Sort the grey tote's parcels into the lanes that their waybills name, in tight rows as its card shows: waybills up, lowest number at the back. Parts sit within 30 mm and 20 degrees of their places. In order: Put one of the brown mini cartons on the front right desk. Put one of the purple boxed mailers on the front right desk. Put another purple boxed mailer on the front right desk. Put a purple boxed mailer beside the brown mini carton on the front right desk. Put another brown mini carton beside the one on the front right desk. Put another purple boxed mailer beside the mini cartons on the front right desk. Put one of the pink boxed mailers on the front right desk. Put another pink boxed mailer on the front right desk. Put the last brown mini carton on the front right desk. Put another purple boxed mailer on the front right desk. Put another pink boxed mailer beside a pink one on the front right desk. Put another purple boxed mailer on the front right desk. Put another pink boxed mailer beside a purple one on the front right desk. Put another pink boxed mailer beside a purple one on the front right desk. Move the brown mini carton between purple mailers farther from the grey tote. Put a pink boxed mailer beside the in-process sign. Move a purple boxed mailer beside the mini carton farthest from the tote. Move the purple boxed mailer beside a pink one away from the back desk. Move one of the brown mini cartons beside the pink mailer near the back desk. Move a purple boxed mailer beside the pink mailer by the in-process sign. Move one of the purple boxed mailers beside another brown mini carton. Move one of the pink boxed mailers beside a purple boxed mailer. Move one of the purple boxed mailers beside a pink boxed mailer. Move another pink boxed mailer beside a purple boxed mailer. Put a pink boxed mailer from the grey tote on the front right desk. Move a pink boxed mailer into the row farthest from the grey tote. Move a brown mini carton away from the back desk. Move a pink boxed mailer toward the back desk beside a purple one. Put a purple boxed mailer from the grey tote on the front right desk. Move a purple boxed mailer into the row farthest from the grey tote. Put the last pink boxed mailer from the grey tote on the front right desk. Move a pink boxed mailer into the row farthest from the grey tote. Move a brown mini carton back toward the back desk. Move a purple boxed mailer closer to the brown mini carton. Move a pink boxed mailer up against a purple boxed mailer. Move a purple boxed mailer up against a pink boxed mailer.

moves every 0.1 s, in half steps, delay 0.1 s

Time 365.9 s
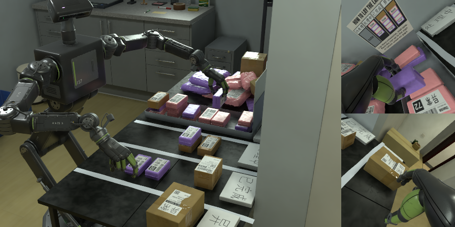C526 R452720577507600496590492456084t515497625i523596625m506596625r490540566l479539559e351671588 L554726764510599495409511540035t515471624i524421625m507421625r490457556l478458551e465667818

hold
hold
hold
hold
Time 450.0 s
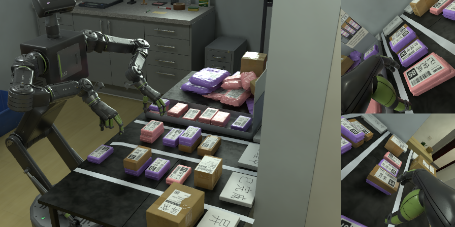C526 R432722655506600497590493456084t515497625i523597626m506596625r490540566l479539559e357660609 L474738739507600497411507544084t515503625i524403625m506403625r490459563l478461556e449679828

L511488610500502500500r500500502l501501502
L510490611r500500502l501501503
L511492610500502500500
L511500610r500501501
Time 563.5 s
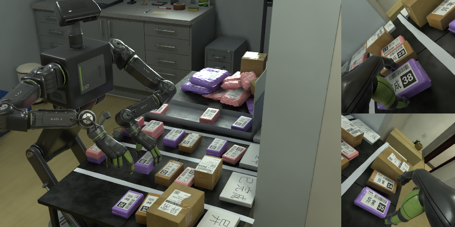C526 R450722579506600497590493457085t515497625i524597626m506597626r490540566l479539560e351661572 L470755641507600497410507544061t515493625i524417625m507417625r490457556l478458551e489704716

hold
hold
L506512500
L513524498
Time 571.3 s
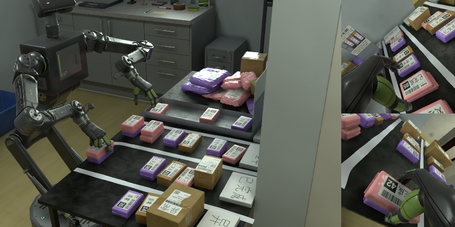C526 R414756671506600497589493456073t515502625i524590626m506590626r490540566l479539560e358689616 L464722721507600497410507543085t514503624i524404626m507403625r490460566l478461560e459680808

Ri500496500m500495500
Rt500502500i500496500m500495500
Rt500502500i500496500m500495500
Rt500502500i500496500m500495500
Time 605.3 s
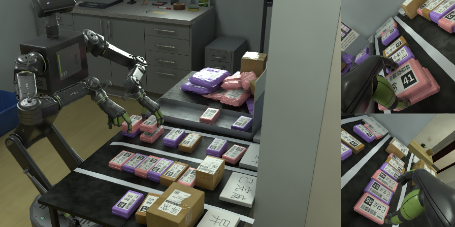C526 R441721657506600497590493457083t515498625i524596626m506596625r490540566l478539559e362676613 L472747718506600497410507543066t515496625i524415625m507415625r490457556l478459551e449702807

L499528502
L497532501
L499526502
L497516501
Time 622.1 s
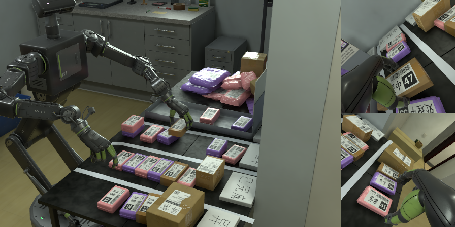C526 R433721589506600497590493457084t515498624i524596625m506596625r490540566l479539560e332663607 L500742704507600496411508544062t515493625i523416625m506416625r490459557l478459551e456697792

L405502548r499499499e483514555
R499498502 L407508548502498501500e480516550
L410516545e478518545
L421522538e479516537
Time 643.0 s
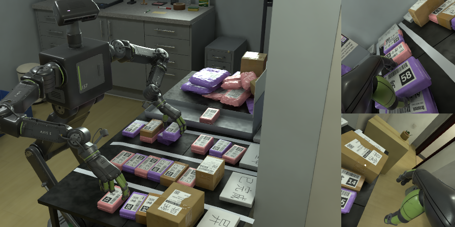C526 R449721542505600496584493446084t515498624i524596625m506596625r490540566l479539560e351663573 L500751704512599494411513543069t515495624i524411625m507411625r490458556l478458551e481687793

L497470503t500511500i500490500m500490500r500501502l500501501
L499438502i500490500m500490500r500500504l500501504
L500420500t500505500i500496500m500495500r500501503l500501503
L498422499i500501500m500501500r500501506l501501505
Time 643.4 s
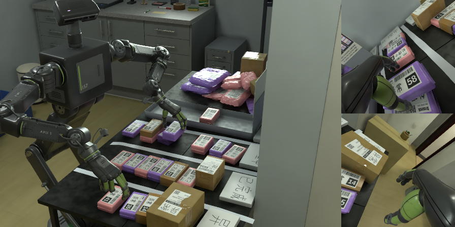C526 R449721542505600496584493446084t515498624i524596625m506596625r490540566l479539560e351663573 L499738705513599494411514543087t515504624i524402626m507402625r490459560l478460554e482683794

L497450501l500500503
Lt500499500i500501500r500500504l500500503
Lr500500502l500500502
Lr500500502
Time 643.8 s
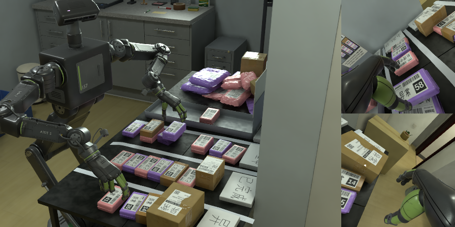C526 R449721542505600496584493446084t515498624i524596625m506596625r490540566l479539560e351663573 L499735705513599494411514543084t515503624i524404626m507404625r490460565l478460558e482681795

L499498502 B499500500
B491503504
Ll501501501 B476507509
B462510514
B457512516
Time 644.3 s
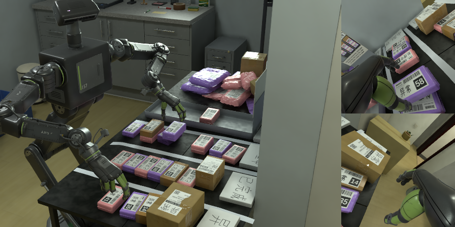C526 R447722550505600497585494448084t515498624i524596625m506596625r490540566l479539560e347663579 L494735713512599495410513541084t515503624i524404626m507404625r490460566l479461559e474680804

B460511515
B473507510
hold
hold
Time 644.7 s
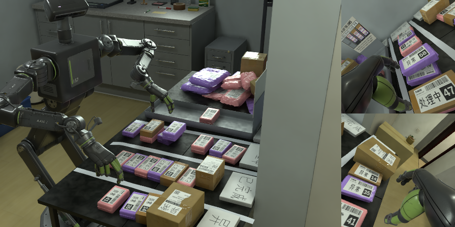C526 R441719564506600496586492450084t515498624i524596625m506596625r490540566l479539560e344663587 L483734729513599494409515538084t515503624i524404626m507404625r490460566l479461560e462681816

hold
hold
hold
hold
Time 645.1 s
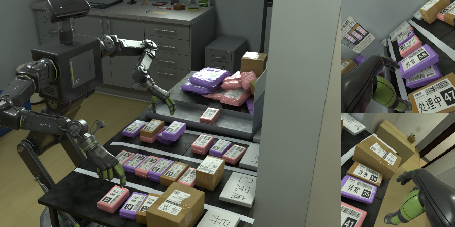C526 R443722561505600497586494450084t515498624i524596625m506596625r490540566l479539560e344663587 L485734726513599495409514539084t515503624i524404626m507404625r490460566l479461560e463681815

hold
hold
hold
hold
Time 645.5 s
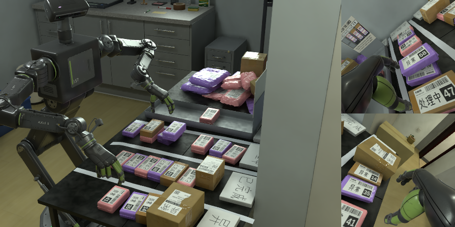C526 R443721561506600497586493450084t515498624i524596625m506596625r490540566l479539560e344663587 L485735726513599495409514539084t515503624i524404626m507404625r490460566l479461560e463681815

R509498529 L521490514
R520500560 L543482530500502500500
R530502584500498500500 L556474551501502503500
R537504595 L559470567501502504500
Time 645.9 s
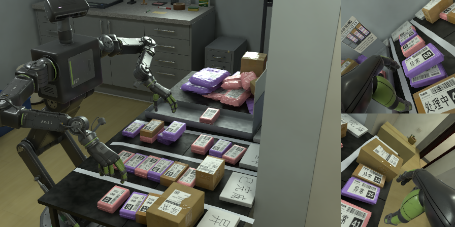C526 R446722569506600497587493450084t515498624i524596625m506596625r490540566l479539560e347664587 L491732730512599495409513539084t515503624i524404626m507404625r490460566l479461560e460672820

R541504601 L558468577501502503500
R539504600500498500500e551508499 L554470582501502503500
R537504600e557508501 L551472585501502503500
R537504600e566510504 L551474585501504503500
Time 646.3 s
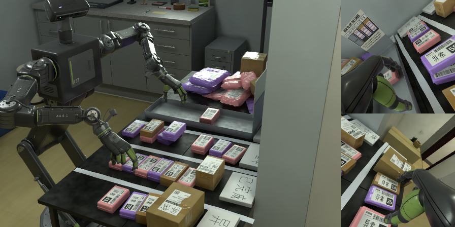C526 R456723594506600496587493452084t515498624i524596625m506596625r490540566l479539560e357666587 L505726749509600496409510541084t515503624i524404626m507404625r490460566l479461560e450653828

R539508602500498500500e573516508 L549480585501504503500
R539506600e576512512 L550480583501502503500
R539508600 L543482570
R537508600499498502500 L534486554499502502500
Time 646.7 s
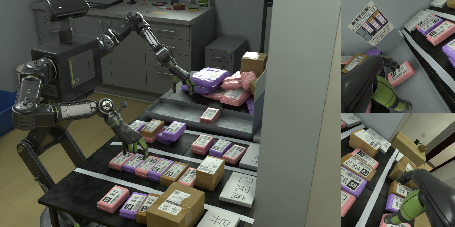C526 R464724613506600496588493452084t515498624i524596625m506596625r490540566l479539560e374669589 L514723765507600497410508543084t515503624i524404626m507404625r490460566l479461560e444642830

R537510600 L519490532
R538510598500498500500
R538512598e586516545
R536512597502498501500e582514550
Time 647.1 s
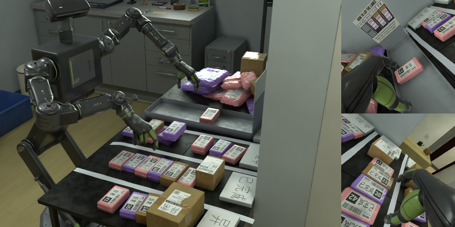C526 R474727638506600496588493453084t515498624i524596625m506596625r490540566l479539560e392674597 L518721771506600496410507543084t515503624i524404626m507404625r490460566l479461560e444640829

R538514598e580520557
R538516598500498500500e579520565
R538514598e573520570
R538514598501498498500e567518574
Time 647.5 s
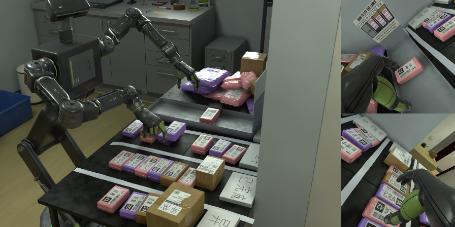C526 R481730656505600497589494454084t515498624i524596625m506596625r490540566l479539560e409678611 L518722771506600496410507543084t515503624i524404626m507404625r490460566l479461560e444640829

R538516598501498498500e564514579
R536516597e559514586
R538516598e552516590
R538518598501498498500
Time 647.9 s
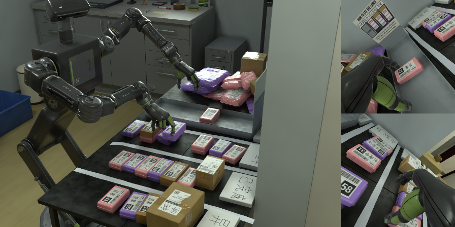C526 R491735681506600497589493455084t515498624i524596625m506596625r490540566l479539560e422681629 L518721771506600496410507543084t515503624i524404626m507404625r490460566l479461560e444640829

R539520596e533534600
R536522593501498498500e526530602
R529520580e520518594
R525516564501498498500
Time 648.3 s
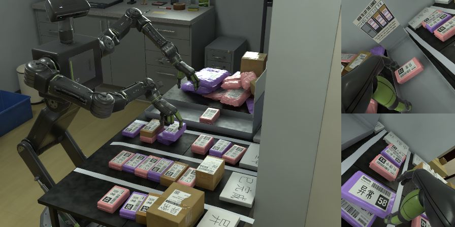C526 R498739699506600497590493456084t515498624i524596625m506596625r490540566l479539560e427686650 L518721771506600496410507543084t515503624i524404626m507404625r490460566l479461560e443640829

R514508534
hold
hold
R496498499
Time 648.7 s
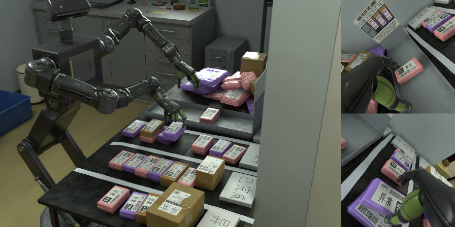C526 R501741705506600497590493457084t515498624i524596625m506596625r490540566l479539560e428687655 L518721771506600496410507543084t515503624i524404626m507404625r490460566l479461560e444640829

hold
hold
L496498501
R496496499 L494498500
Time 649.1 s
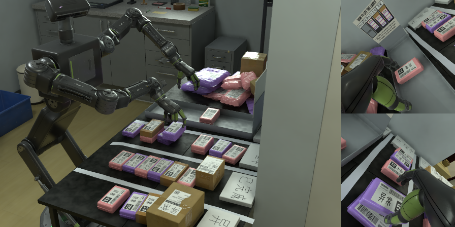C526 R501741705506600497590493457084t515498624i524596625m506596625r490540566l479539560e428687655 L518721771506600496410507543084t515503624i524404626m507404625r490460566l479461560e443640829

hold
L496498499
hold
hold
R498522499
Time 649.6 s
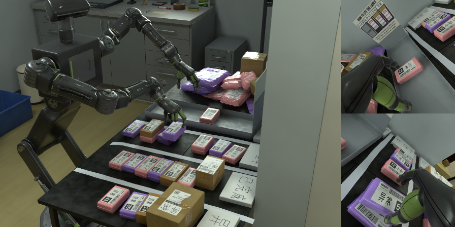C526 R501741705506600497590493457084t515498624i524596625m506596625r490540566l479539560e428687655 L518722771506600496410507543084t515503624i524404626m507404625r490460566l479461560e443640829

R499546497
R498554499500498500500e485540518
R498544499e485536518
R496526499
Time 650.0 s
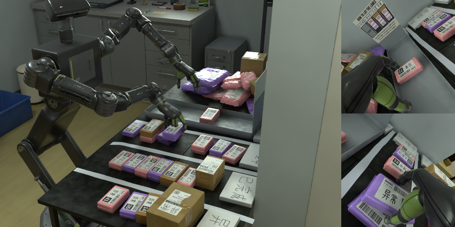C526 R501750705506600497590493458084t515498624i524596625m506596625r490540566l479539560e425694658 L518722771506600496410507543084t515503624i524404626m507404625r490460566l479461560e443640829

hold
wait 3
R498498499
Rt500505500i500495500m500495500
hold
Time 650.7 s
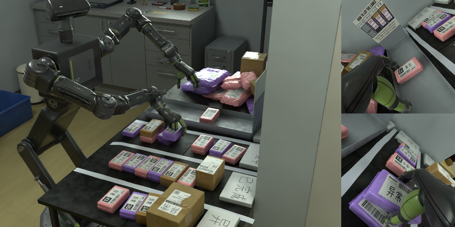C526 R501753705506600497590493458082t515499625i524595626m506595625r490540566l479539560e425694658 L518722771506600496410507543084t515503624i524404626m507404625r490460566l479461560e443640829

Rm500495500
Rt500504500i500495500m500495500
Rt500504500m500495500
Rt500504500i500495500m500495500
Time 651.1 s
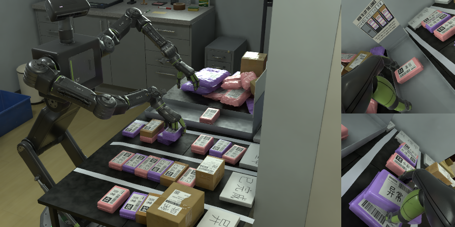C526 R501753705506600497590493458071t515503625i524589625m506589625r490540566l479539560e425694658 L518722771506600496410507543084t515503624i524404626m507404625r490460566l479461560e443639829

Rt500504500i500495500m500495500
Rt500501500i499500500m500499500
Rt500514500i499495500m500494499r500500498l500500499
Rt501527498i499489500m500489498r500500497l500500497
Rt502535495i499483499m500484497
Rr500500497l501500497
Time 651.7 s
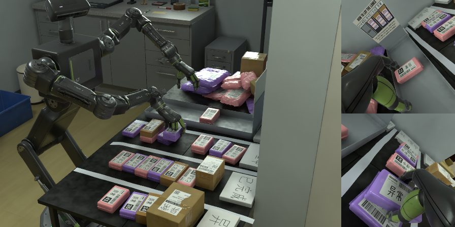C526 R501753705506600497590493458064t515507625i524586625m507587625r490540563l479539557e425694658 L518722771506600496410507543084t515503624i524404626m507404625r490460566l479461560e443639829

Rt502534494i499482498m499482496r500500497l501501498
Rl501501498
R493482495r500500497l500500498
R489456490
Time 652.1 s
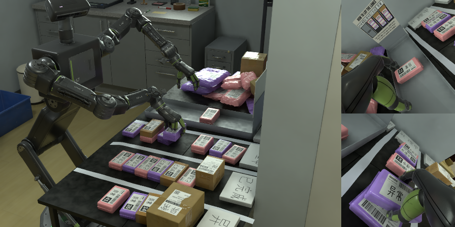C526 R500750705506600497590493458064t515507624i524586625m506586625r490540560l479540554e425694657 L518722771506600496410507543084t515503624i524404626m507404625r490460566l479461560e443639829

R475450468t502535494m500483497r500501497l500500498
R451464439
R435480418e474500404
R431490413r499501498l500501498e463500400
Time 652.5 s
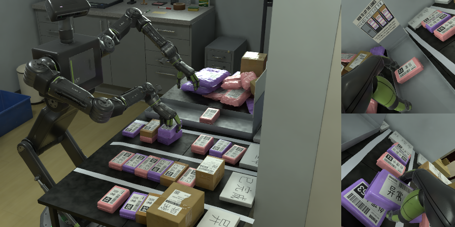C526 R492744694507600497590493457064t515507625i524586625m507586625r490541558l479540553e422693641 L518722771506600496410507543084t515503624i524404626m507404625r490460566l479461560e443640829

R429494412e454502406
R428494414e448500412
R428494414r500501499l500501499e443494415
R430496414
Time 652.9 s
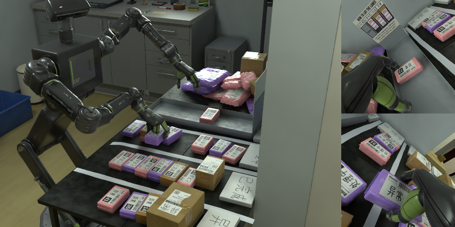C526 R477743675507600497590493458064t515507625i524586625m507586625r490542556l478541551e410693620 L518721771506600496410507543084t515503624i524404626m507404625r490460566l479461560e443639829

R431496413
R429498412
R431500413e418482431
R430502414e414474436
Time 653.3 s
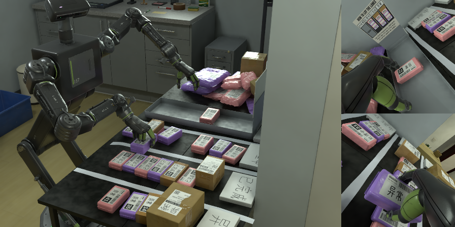C526 R461743654507600497590493457064t515507625i524586625m507586625r490543556l478542551e393691604 L517722771506600496410507543084t515503624i524404626m507404625r490460566l479461560e443640829

R430502414e406474442
R430502414e399474450
R430502414500502500500e394470457
R430502414e391466467
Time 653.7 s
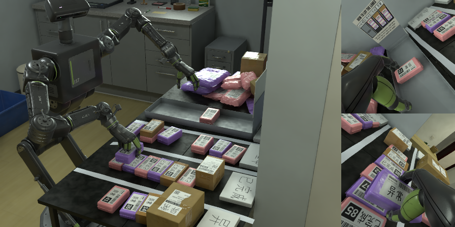C526 R446744635507600497590493457064t515507625i524586625m507586625r490543556l478542551e371685592 L517722771506600496410507543084t515503624i524404626m507404625r490460566l479461560e443640829

R430504414e390462477
R430506414e389460485
R432512415e394458493
R434520416
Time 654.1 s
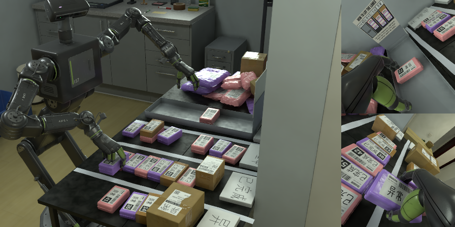C526 R432746616506600497590493457064t515507625i524586625m507586625r490543556l478542551e347676588 L517722771506600496410507543084t515503624i524404626m507404625r490460566l479461560e443640829

R436526416
R435532418
R443534427
R453536441
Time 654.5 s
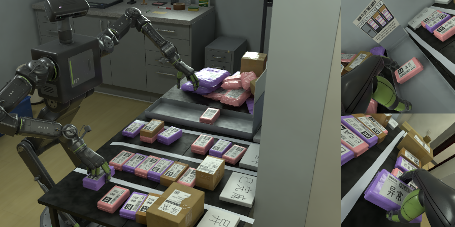C526 R420752601506600497590494457064t515507625i524586625m507586625r490543556l478542551e330670591 L517721771506600496410507543084t515503624i524404626m507404625r490460566l479461560e443640829

R469530462
R487514483
hold
hold
